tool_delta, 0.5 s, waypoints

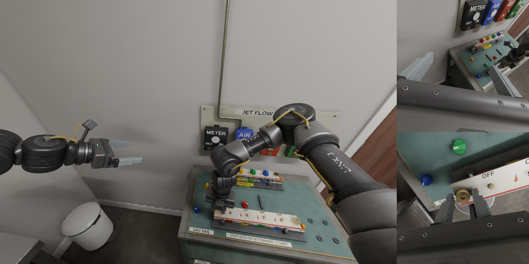R 86 596 297, 0 100 0, 97 0 -24, 35. L -245 327 367, 65 49 58, 67 -1 -74, 110. Base. Camera 714, 0 55 84, 100 0 0

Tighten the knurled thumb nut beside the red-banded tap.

R500500500499500369500 L499500500 B500500500
